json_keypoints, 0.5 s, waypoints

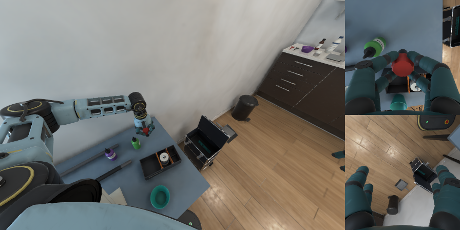R 370 -433 1195, 0 0 -100, 0 100 0, 112, tips 19 -66 131, 19 66 131, -19 66 131, -19 -66 131. L 437 285 945, 1 0 -100, 62 -78 0, 13, tips 19 15 129, 19 -14 130, -19 -15 130, -19 15 130. Base. Head 18 48. Camera 128 24 1498, 63 21 -74, 31 -95 0
{"right": {"points": [369.8, -433.0, 1315.2, 369.5, -498.8, 1195.1, 369.5, -367.1, 1195.2], "thumb": [18.6, -65.8, 131.2], "index": [18.6, 65.7, 131.2], "middle": [-18.6, 65.7, 131.2], "ring": [-18.6, -65.7, 131.2]}, "left": {"points": [436.3, 284.6, 1065.1, 447.8, 271.8, 945.2, 427.0, 297.8, 945.0], "thumb": [19.0, 15.2, 129.3], "index": [18.6, -14.2, 129.9], "middle": [-18.6, -15.0, 129.8], "ring": [-18.6, 15.2, 129.9]}, "base": [0.0, 0.0, 0.000], "head": [0.312, 0.839]}

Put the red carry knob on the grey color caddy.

{"right": {"points": [369.9, -433.3, 1315.1, 369.6, -498.9, 1195.0, 369.6, -367.2, 1195.2]}, "left": {"points": [383.1, 196.3, 1069.0, 393.8, 194.5, 949.1, 373.9, 197.7, 948.9], "thumb": [18.1, 2.8, 124.5], "index": [18.6, 7.4, 119.9], "middle": [-18.6, 5.7, 119.9], "ring": [-18.6, -6.3, 120.1]}, "base": [0.1, 0.0, 0.000]}
